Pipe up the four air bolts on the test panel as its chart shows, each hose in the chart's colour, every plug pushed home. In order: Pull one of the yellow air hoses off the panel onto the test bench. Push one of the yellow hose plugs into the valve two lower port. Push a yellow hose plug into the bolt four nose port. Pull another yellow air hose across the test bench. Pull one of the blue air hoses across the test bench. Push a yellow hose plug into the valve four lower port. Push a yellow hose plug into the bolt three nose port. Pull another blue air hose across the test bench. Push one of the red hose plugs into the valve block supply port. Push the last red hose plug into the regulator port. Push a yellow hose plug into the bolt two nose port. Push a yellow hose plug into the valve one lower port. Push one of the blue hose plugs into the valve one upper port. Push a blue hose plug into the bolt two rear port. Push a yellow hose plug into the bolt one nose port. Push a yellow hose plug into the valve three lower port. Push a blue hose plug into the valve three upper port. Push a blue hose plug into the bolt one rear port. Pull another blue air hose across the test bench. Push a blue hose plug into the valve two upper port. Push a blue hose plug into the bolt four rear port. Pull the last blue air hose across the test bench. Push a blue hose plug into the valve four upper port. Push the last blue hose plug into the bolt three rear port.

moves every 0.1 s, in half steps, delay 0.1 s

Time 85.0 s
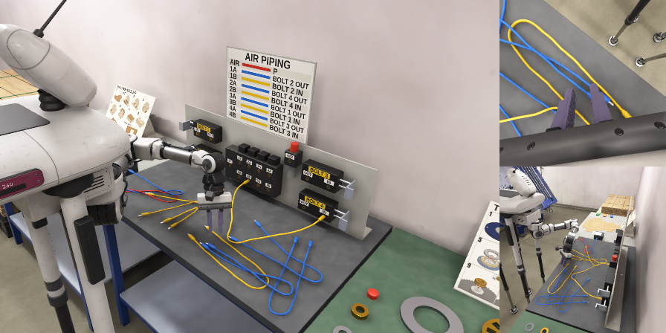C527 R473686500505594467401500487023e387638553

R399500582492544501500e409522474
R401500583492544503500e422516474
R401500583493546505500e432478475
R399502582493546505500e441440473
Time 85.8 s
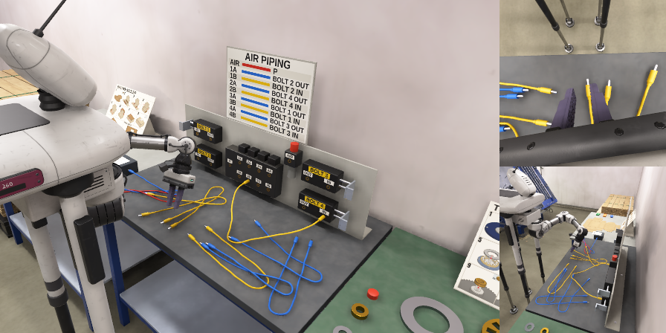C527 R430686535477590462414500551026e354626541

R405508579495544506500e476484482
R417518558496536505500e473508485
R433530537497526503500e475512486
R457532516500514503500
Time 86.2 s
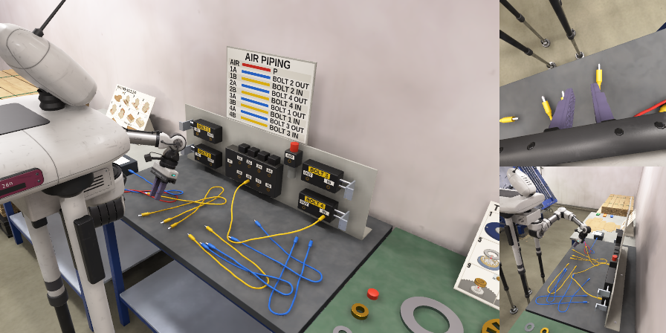C527 R410688551464587467433501575026e349621536

R479526500502506501500
R493514496
hold
hold
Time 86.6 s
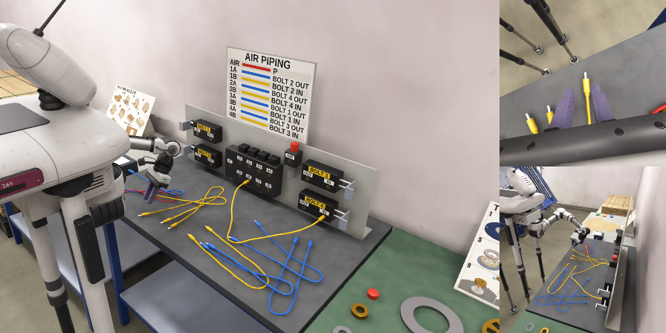C527 R403693553461587469439500579026e346623535

R500512500
R500526500
R502544501500498500500
R500554503500496500500e503530508
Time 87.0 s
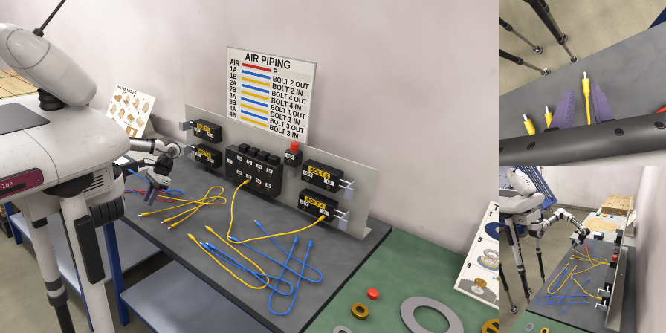C527 R403696553461587469439500579026e346625535

R496550499e503522505
R491540495
R492526493
R494516495
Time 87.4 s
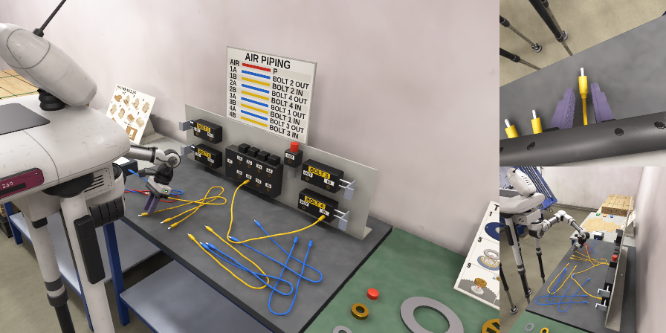C527 R402706552461587468437500578026e346630536

R497508497
hold
R500502500500500500474
hold
hold
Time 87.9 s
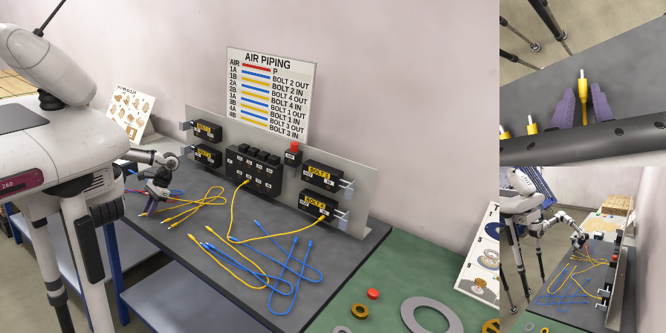C527 R402708552461587469437500578026e345631536

hold
hold
hold
hold
hold
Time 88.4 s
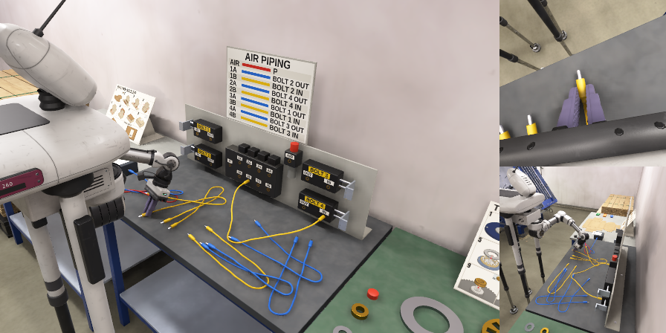C527 R402708552461587469437500578012e345631536

R506490502
R512476508
R521456516500498500500
R533440520500492500500e526464512
R548438521500476500500e544440517
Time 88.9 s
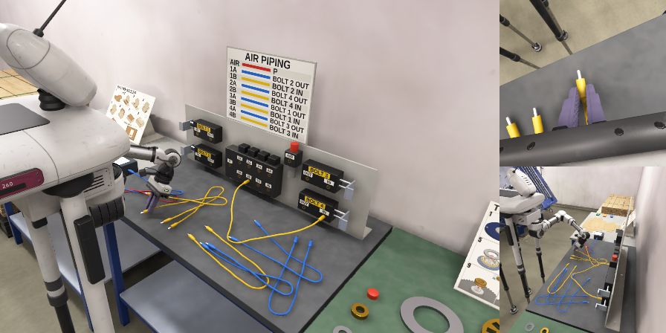C527 R404703553461587468437500578012e347629537

R564442518500458503500e550448519
R575452515502440501500e542474518
R583460511500428500500e528492514
R584470510500424500500e524498513
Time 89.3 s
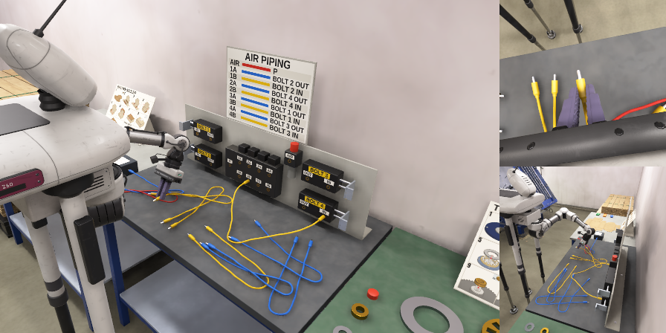C527 R417691557471587459417499556012e356620540

R587480510500424500500
R589490511501424498500
R586496511501424498500
R584498513500422500500
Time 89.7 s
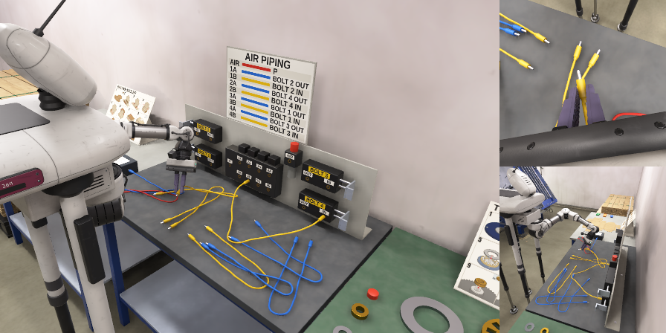C527 R436686560498587450400499502012e360621543

R586498511500422500500e501492498
R587494512503424500500e505478497
R586488514503424500500e507470495
R586484514503422500500e510470495
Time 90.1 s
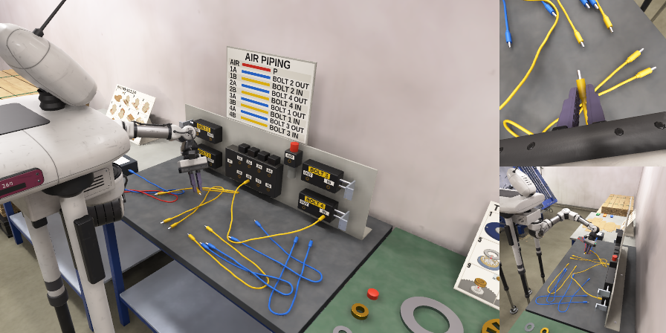C527 R455685562526587457415499447012e362620543

R584482513501422498500e510480498
R584480513501424498500e518476500
R583478514502424501500e526476504
R580480512502422501500e533484508
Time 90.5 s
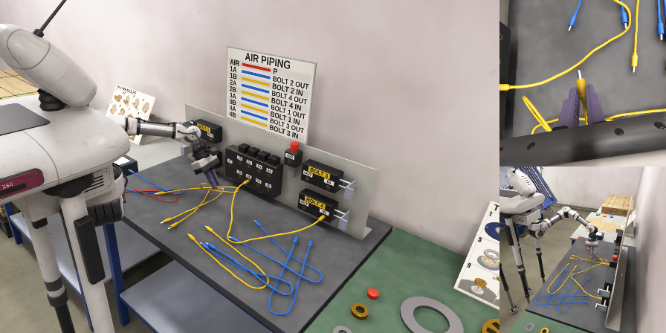C527 R474681565545587479458499409012e365614543

R578486507503422500500e540490511
R574496503503424500500e557472507
R570504502503426500500e579444500
R571514506503428500500e594466508
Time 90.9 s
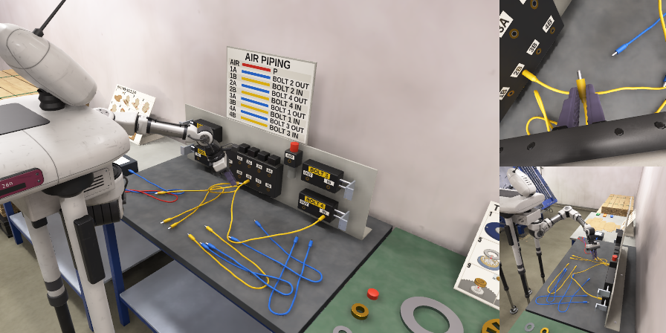C527 R491678567549587507514499401012e375610545

R576520510502428501500e599518523
R576528519502434501500e603552528
R573532526503442500500e603544518
R551538523503460500500e581528507
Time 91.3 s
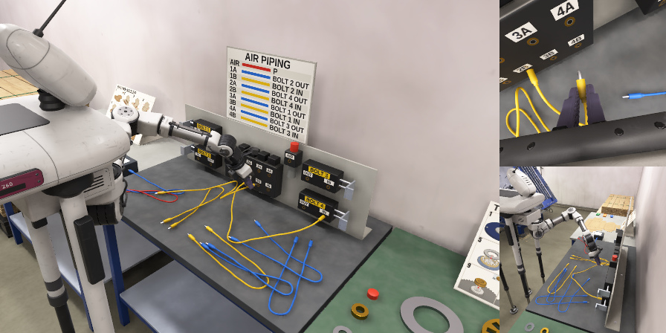C527 R507682569539587530562500421012e396611549

R527542515502480501500
R511536509
R503526505
R502514501
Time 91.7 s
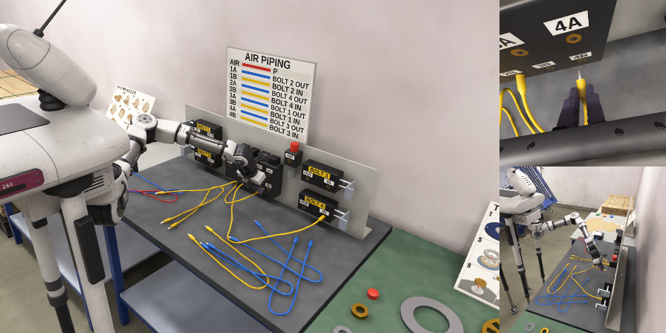C527 R515690573532587537576500435012e408617550

hold
hold
R499500502500498500500
hold
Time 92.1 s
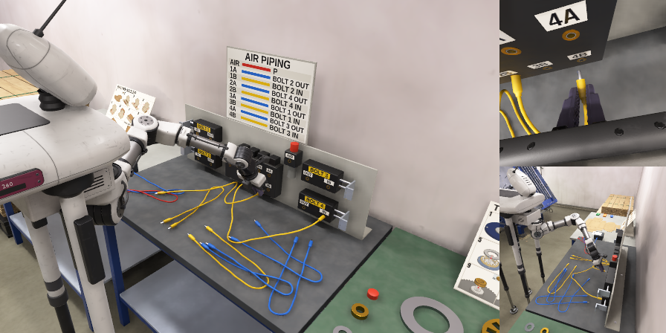C527 R515692573532587537575500434012e408618551

hold
R505498497499500502500
R512498495497500503500
R517498499496500505500
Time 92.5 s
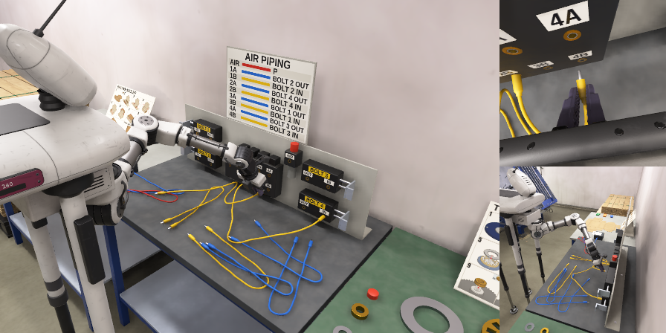C527 R515692573532587537576500435012e409618551

R518498507
R515498513
R512498513
R509498511e510498498
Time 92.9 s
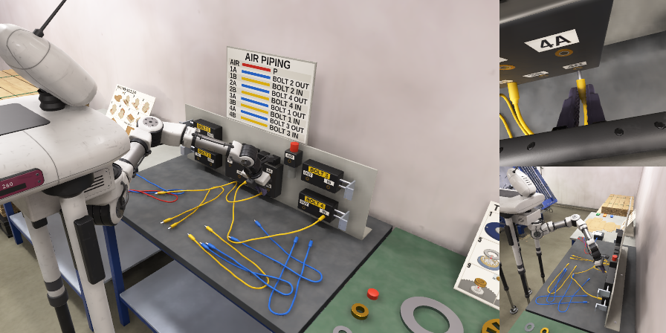C527 R519691574530588536576501435012e413619550

R509498508
R508498507
hold
hold
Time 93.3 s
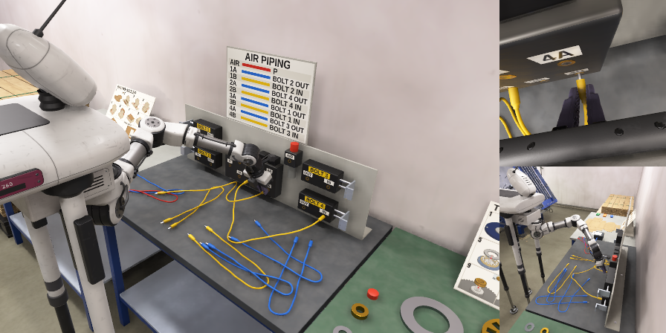C527 R520692575529589535576501435012e414619550

R509496508
R512496513
R514498515
R515498516
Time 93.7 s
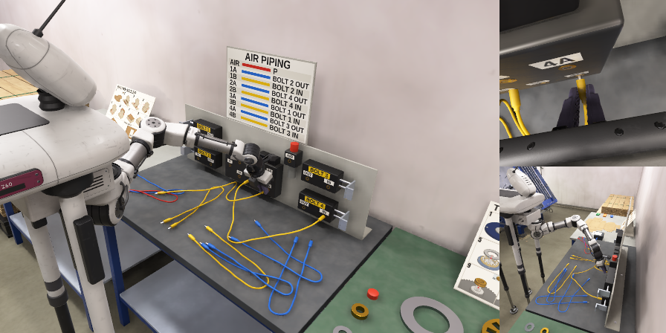C527 R520692576529589535576501435012e415620550

R517498517
R515498516
R511498512
R506498508
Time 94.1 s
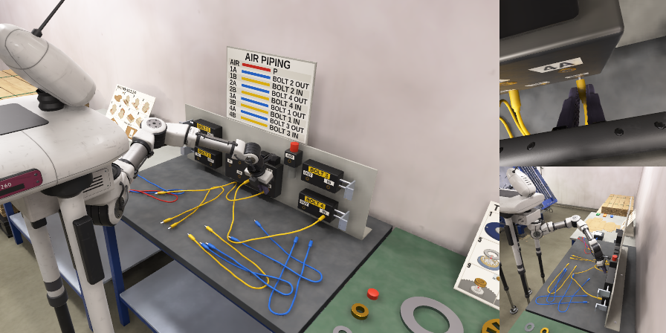C527 R520691576528590534576501435012e416620550

R505498504
R500498500
hold
hold
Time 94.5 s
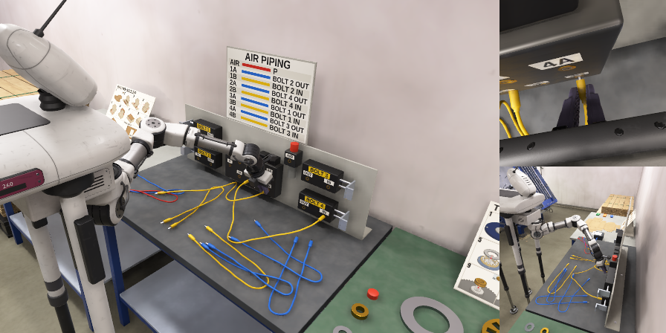C527 R520692576530589536576501435012e415620550

R500498500
R500500500500500500510
R500500500500500500507
hold
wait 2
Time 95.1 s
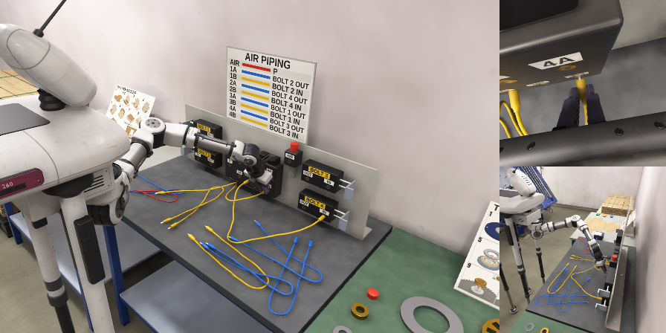C527 R520692576530589536576501435013e415620550

R500500500
hold
R503500503501500498500
R506502505504500495500
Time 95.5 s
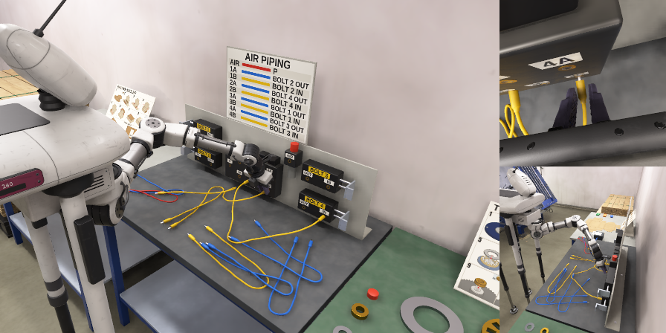C527 R521692576530589536576501435019e415620550

R505502507504500495500
R505502507503500497500e501496498
hold
hold
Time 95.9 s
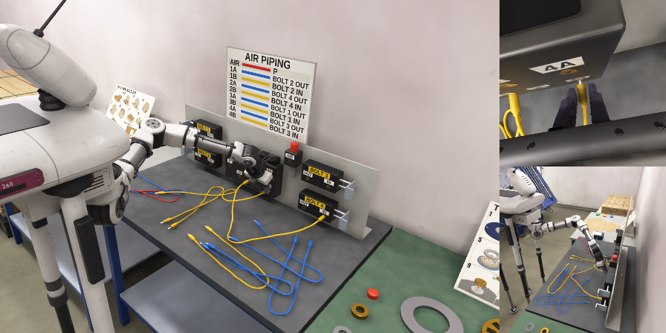C527 R522692577532587538576500435019e415620550

hold
R500500500501500498481
hold
hold
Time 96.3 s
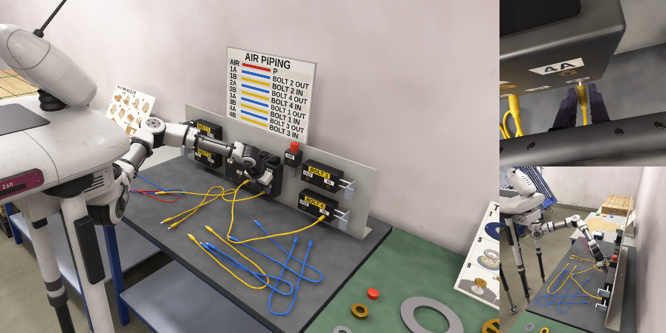C527 R522692577533586538576500435019e415620550

hold
hold
hold
hold
hold
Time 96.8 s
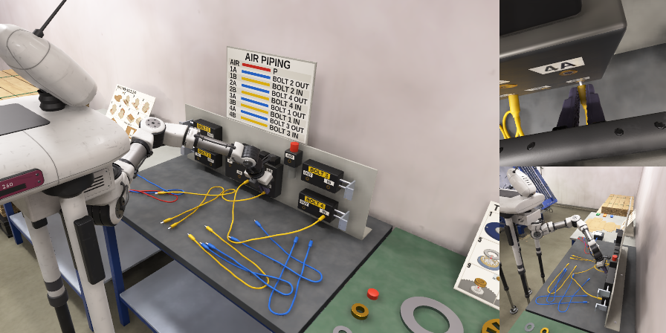C527 R522692577533586538576500435012e415620550

R505500504
R508498509
R512498513
R514498515
R514500515
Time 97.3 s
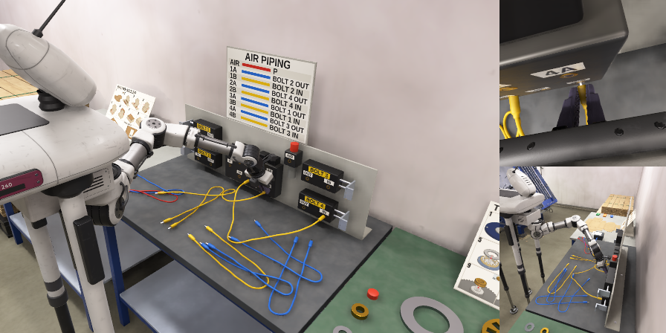C527 R522692578532587537576500435012e415621550

R512500513
R505500504
R500500500
R497498495
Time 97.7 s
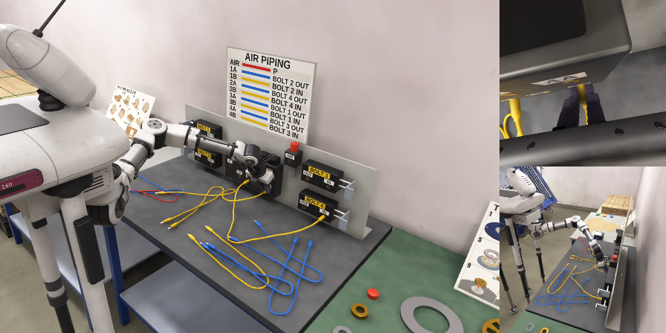C527 R523692579532587538576500435012e416621550

R494498492
R494498492
R494498492499500502500
hold
